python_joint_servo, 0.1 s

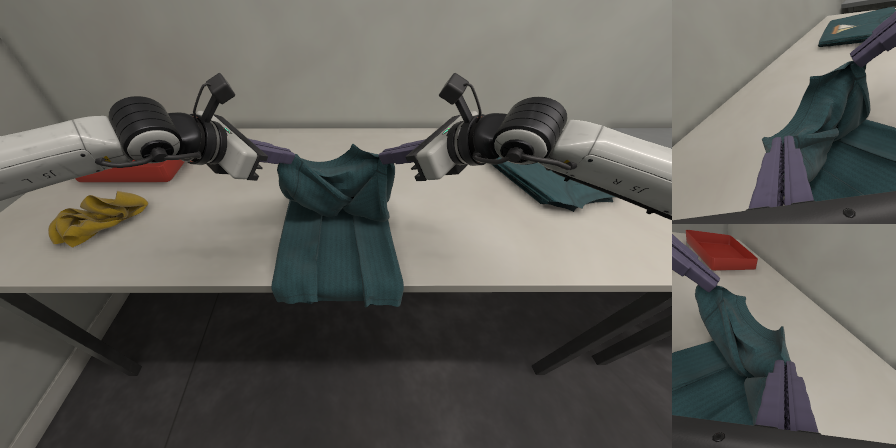R joints 81 49 -79 104 -118 42 13, 636 -106 1017, 68 49 -54, 67 -71 20, 2. L joints 89 49 -89 103 -116 37 16, 638 104 1016, 68 -50 -54, -68 -71 -20, 3. Torso joints 333. Base. Head 0 45. Camera 151 0 1305, 71 0 -71, 0 -100 0
right.servo_j([1.416, 0.855, -1.376, 1.806, -2.052, 0.727, 0.235])
right.gripper.move(0.002)
left.servo_j([1.546, 0.857, -1.547, 1.793, -2.021, 0.642, 0.280])
left.gripper.move(0.003)
torso.move(0.333)
base.move(0.000, 0.000, 0.000)
head.move(0.001, 0.786)

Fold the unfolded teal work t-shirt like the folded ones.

right.servo_j([1.285, 0.930, -1.361, 1.967, -2.358, 0.669, 0.414])
left.servo_j([1.411, 0.931, -1.516, 1.953, -2.373, 0.608, 0.493])
left.gripper.move(0.001)
head.move(0.000, 0.786)
